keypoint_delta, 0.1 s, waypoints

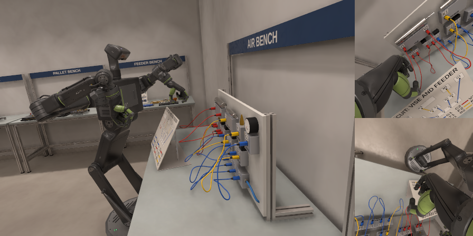R -234 233 904, 73 69 -3, -62 67 41, 15, tips 17 26 107, 17 68 108, 6 44 74, -10 40 66, -21 39 60. L -16 229 1206, -6 100 -7, -100 -6 0, 18, tips 17 -24 107, 17 -70 108, 6 -43 74, -10 -40 66, -21 -39 59. Base. Camera 554, -3 25 97, 99 11 0

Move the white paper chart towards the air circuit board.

R500500500497503501502497498t500500500i500500500m500500500r500500500l501500499 L493500492498501515507501506t500500500i500500500m500499499r500500500l500500500 B500501500
